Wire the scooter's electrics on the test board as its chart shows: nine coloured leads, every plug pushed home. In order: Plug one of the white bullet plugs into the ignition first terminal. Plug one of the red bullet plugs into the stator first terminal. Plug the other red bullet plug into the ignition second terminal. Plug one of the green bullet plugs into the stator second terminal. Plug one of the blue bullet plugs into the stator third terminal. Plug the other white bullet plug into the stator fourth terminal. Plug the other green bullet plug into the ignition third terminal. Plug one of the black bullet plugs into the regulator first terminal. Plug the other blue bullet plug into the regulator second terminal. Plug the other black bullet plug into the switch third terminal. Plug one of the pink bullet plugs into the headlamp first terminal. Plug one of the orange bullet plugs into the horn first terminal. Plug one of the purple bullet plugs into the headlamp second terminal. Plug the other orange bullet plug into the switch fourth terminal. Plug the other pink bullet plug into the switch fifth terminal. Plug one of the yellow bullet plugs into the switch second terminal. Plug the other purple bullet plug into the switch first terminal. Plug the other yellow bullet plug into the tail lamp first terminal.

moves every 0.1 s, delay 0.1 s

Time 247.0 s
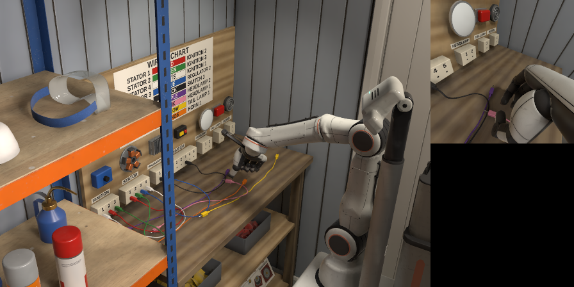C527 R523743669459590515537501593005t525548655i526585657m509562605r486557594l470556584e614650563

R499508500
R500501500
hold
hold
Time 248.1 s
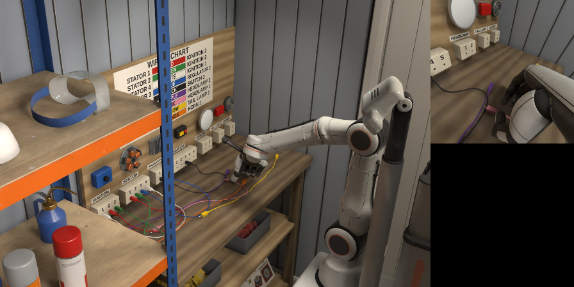C527 R523748669461591516536500593005t525548655i526585657m509562605r486557594l470556584e613650564

R495501504500490500500
R494502504499488500500
R494502504499487501500
R494503504500487501500
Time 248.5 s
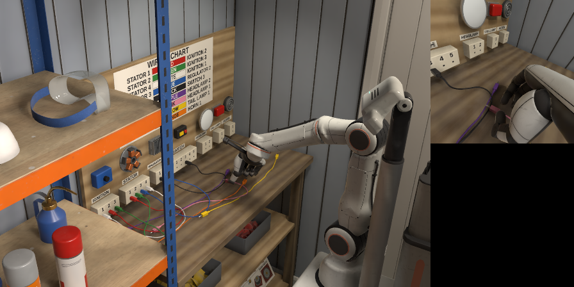C527 R521749670460591510524500597006t525547655i526586657m509562605r486557594l470556584e612650565

R495504504501488501500
R497506503501491501500
R499507502500495500500
R500507500500498500500
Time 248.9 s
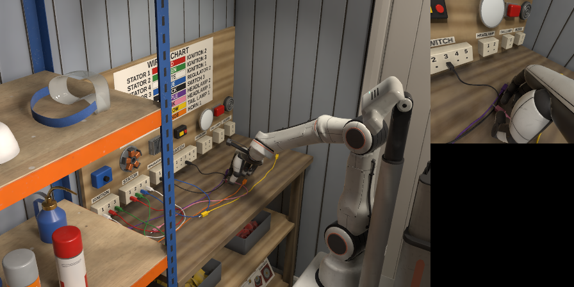C527 R519751671458591503507500600006t525547655i526586657m509562605r486557594l470556584e611650566

R501506500
R501505500
R501503500
hold
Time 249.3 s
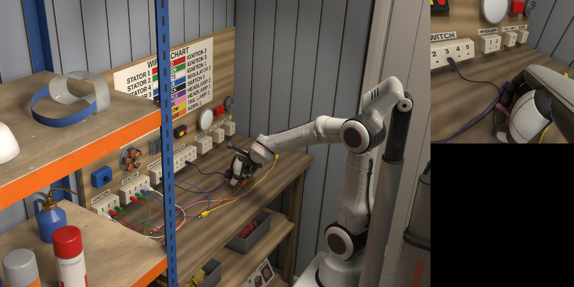C527 R519754671458591502505500600006t525547655i526586657m509562605r486557594l470556584e610650567

hold
hold
Rt500506500i500494500
hold
hold
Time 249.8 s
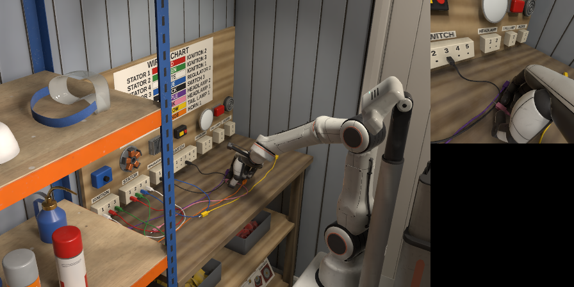C527 R519754671458591502505500600002t525549655i526584657m509562605r486557594l470556584e609650567

R500500500t500500499i500498498
Rt500503497i501495496m500500498r500500497l500500498
Rt501507496i502491495m500499495r500500496l501500496
Rt501509496r500500496l501501496
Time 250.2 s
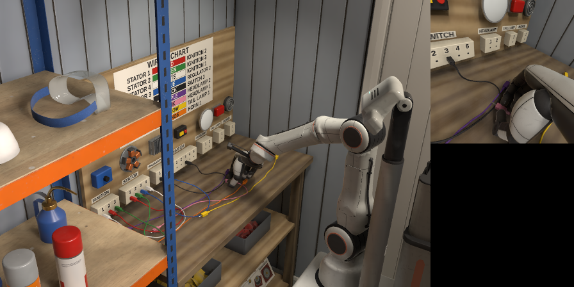C527 R519754671458591502505500600000t524551654i526581656m509562604r486557592l470556583e609650567

Ri501492497m500500495r500500496l501501496
Rt501509497m500500495r500500496l501501496
Ri501492496r500501496
Rt502509497i502491496m500500496r500501496l500501497
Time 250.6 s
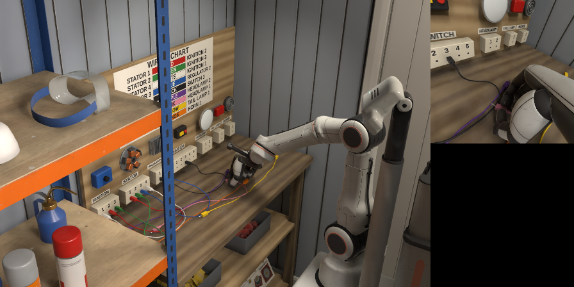C527 R519754671458591502505500600000t524552654i526580656m509561597r486557587l470557578e609650567

Rm500500496r500501496l500501497
hold
Rt502509496m500501496r499501497l500501497
hold
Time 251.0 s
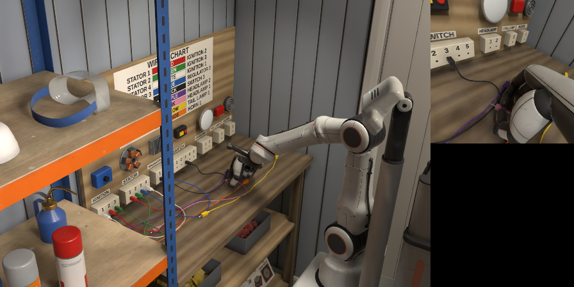C527 R519754671458591502505500600000t524552654i526580657m510561593r486558583l470558575e609650567

Rr499502498
Rm500502498r500502498l500501499
R501497502t503513494i502487493m500501500r500502499
R504490507t504520490i504481489
R507482514
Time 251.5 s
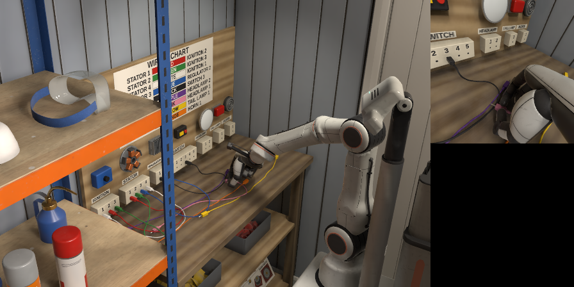C527 R519754671458591502505500600000t524552654i526580657m509564589r486560580l469560572e609650567

R510475519500501500500t504521489i504480488m500500499
R511471523500503500500r499501499
R514467527500504500500
R516466529500503500500
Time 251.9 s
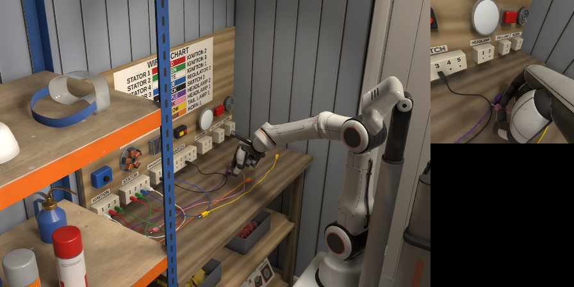C527 R522744679458591503507500600000t524553654i527580657m510564589r486561580l469560572e610650567

R516466529500503500500
R517467529500504500500
R518468529500505500500
R519468530500505500500
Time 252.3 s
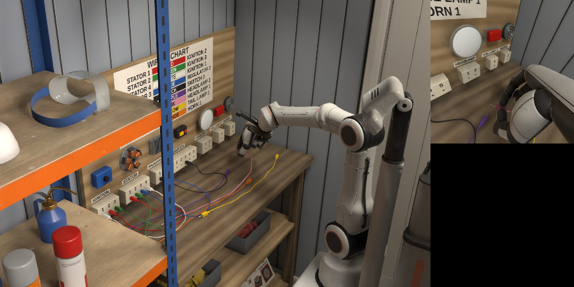C527 R529730692458591504512501599000t524553654i528580657m510564589r485561580l469560572e609650569

R519468530500504500500
R520469530500504499500
R521469530499505500500
R520469531499505500500
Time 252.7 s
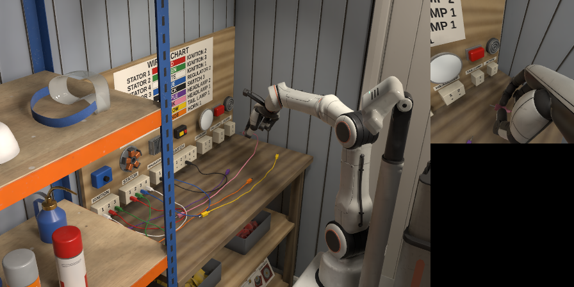C527 R537716706458591506519502598000t524553654i528580657m510564589r485561580l469560572e607650575

R520469532499505500500
R520471531499505500500
R520471533499505500500
R519473534499505500500
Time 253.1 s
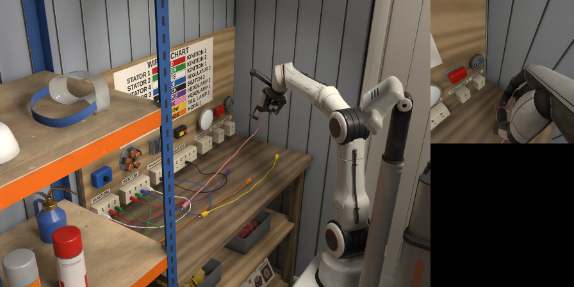C527 R546703720458591507526505596000t524553654i528580657m510564589r485561580l469560572e604652585

R519475536499505501500
R514482537499504501500
R506495537499504501500t505520490
R495511530499504501500
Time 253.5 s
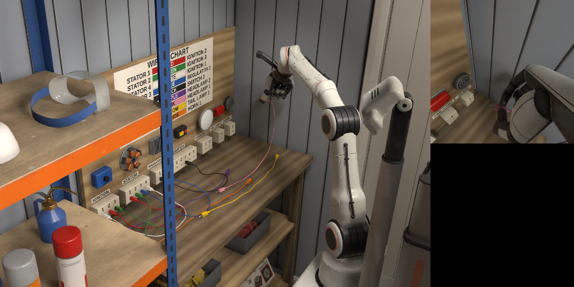C527 R553693736458591507532508594000t524553654i528580657m510564589r485561580l469560572e601658601

R483526515499504501500
R474535501499505501500
R471538491499505501500
R472535485499504501500
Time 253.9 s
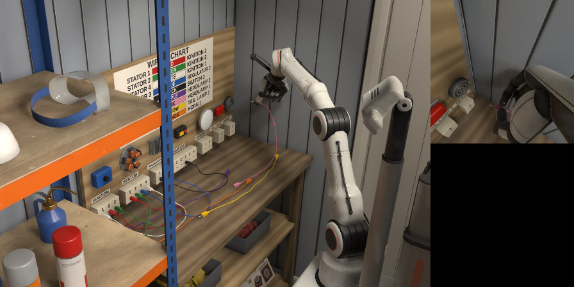C527 R547703744457590506538512592000t524553654i528580657m510564589r485561580l469560572e597663610

R473533481498503501500
R473532477498503502500t506520489
R474529474498503502500
R474526470498503501500
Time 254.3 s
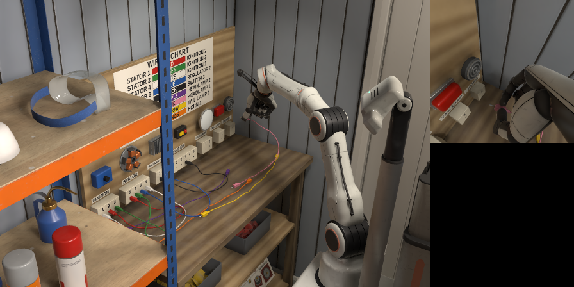C527 R535718737456590506543515589000t524553654i528580657m510564589r485561580l469560572e594660605

R474522466498503501500
R475519464498503501500
R475517463497502501500
R474516463497501501500
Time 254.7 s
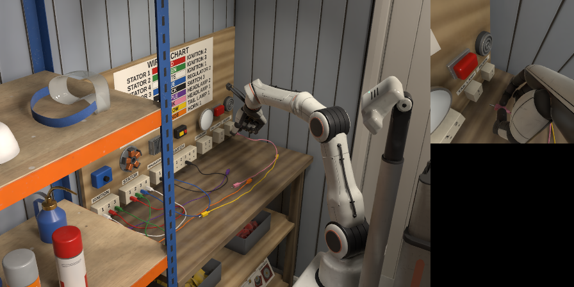C527 R524728723454589506547518587000t525553654i528580657m510564589r485561580l469560572e593657597

R474515466
R473516474499500500500
R474517489
R477517501
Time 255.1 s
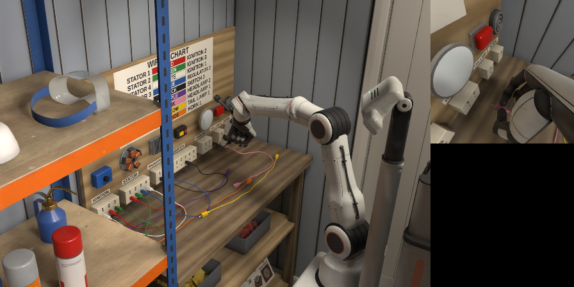C527 R512736708454588505548520585000t525553654i528580657m510564589r485561580l469560572e591656592

R483514508
R489509508
R496503504
hold
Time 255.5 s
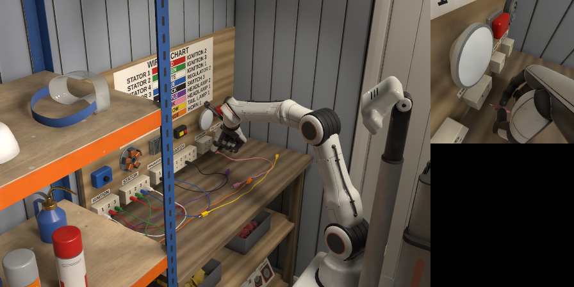C527 R504742710454589504548521585000t525553654i528580657m510564589r485561580l469560572e586659597

Rt507521489
hold
R500500500500502500500
R498499501500505500500
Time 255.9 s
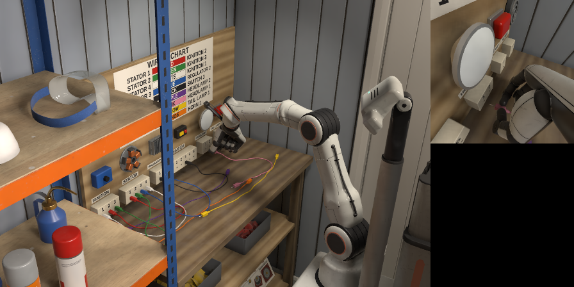C527 R504742710454589504548521585000t526553654i528580657m510564589r485561580l469560572e586659597

R496499502500507499500
R496499503500506499500
R496499502499504499500
R496499502499503500500
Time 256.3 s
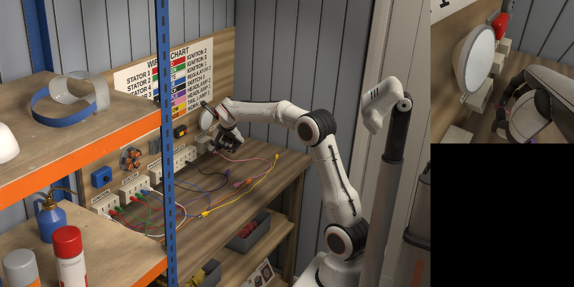C527 R502742712455589508555520581000t527553654i528580657m510564589r485561580l469560572e583661599

R496499502500501500500
R497499502
R498499502
R498499502
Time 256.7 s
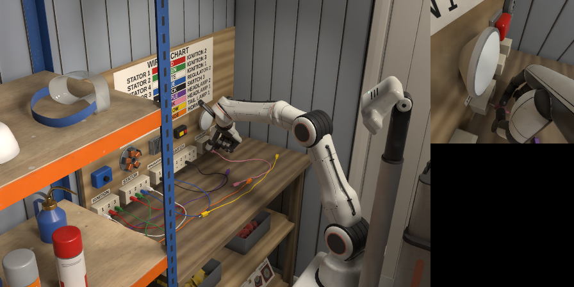C527 R501742713456589508557521580000t527553654i528580657m510564589r485561580l469560572e581662601

R497499502
R501499499
hold
hold
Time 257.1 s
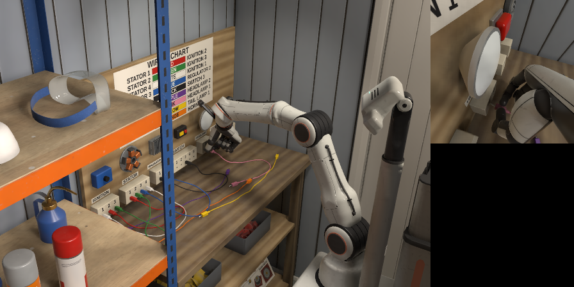C527 R501742713455589508557521580000t527553654i528580657m510564589r485561580l469560572e581662601

hold
hold
Rt503520490
hold
R503499498
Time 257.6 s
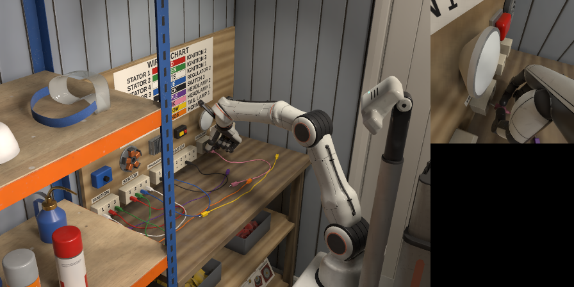C527 R501743713456589508557521580000t528553654i528580657m510564589r485561580l469560572e581662601

R506499496
R507499495
R506498495
R504499497
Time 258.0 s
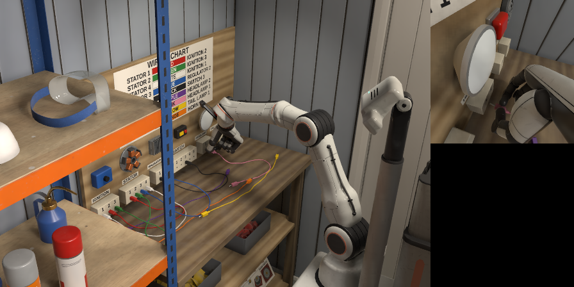C527 R502743712455589508557521580000t527553655i528580657m510564589r485561580l469560572e582661599

hold
hold
hold
hold
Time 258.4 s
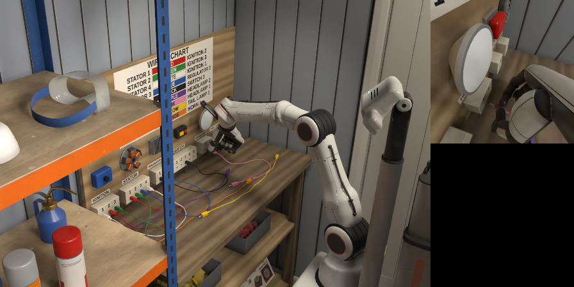C527 R503743711456589508557521580000t527553655i528580657m510564589r485561580l469560572e583661599

hold
R501498499
hold
hold
R501499499
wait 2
R500499500500497501500
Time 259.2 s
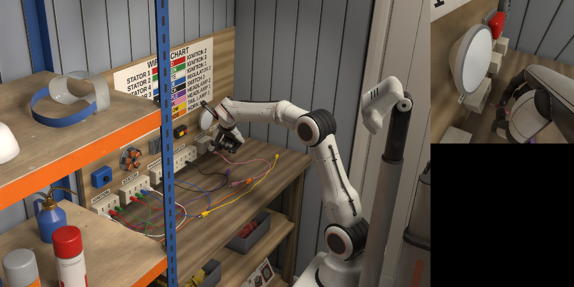C527 R503742711456589508557521580000t527553655i528580657m510564589r485561580l469560572e583661598

R499499502501492501500
R498499503501491501500
R497499503501493501500
R498499502501496501500
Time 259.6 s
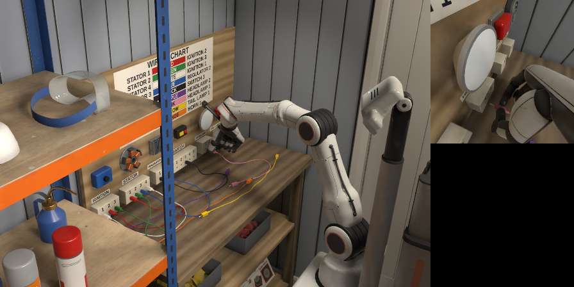C527 R502742712454589505549521585000t527553655i528580657m510564589r485561580l469560572e584660599

R498499502
R497499502i503479486
R497499501
R498499501
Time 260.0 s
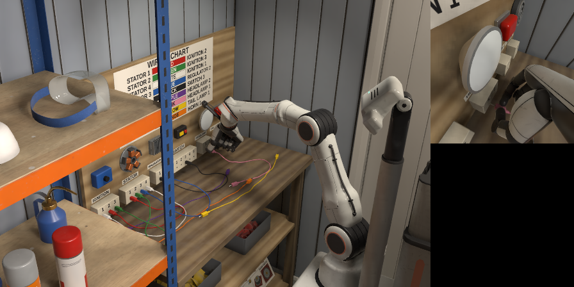C527 R501742713453588504546521586000t527553655i527580657m510564589r485561580l469560572e584661600

R499498501i504480488
hold
R500499500
hold
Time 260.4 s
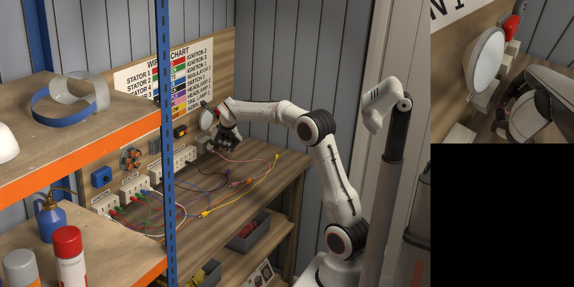C527 R500742713453588504546521586000t528553655i527580657m510564589r485561580l469560572e583661600

hold
hold
R499498500
R498498501
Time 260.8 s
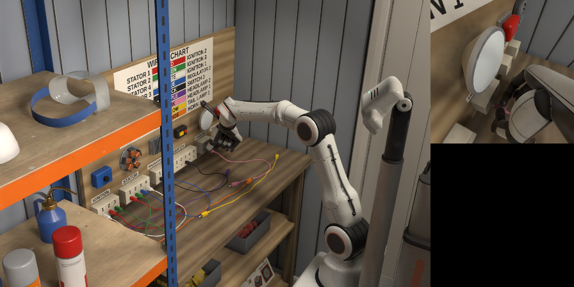C527 R500743713453588504546521586000t528553655i527580657m510564589r485561580l469560572e583661600

hold
hold
hold
R498499500t501520489i503480487
R496499502
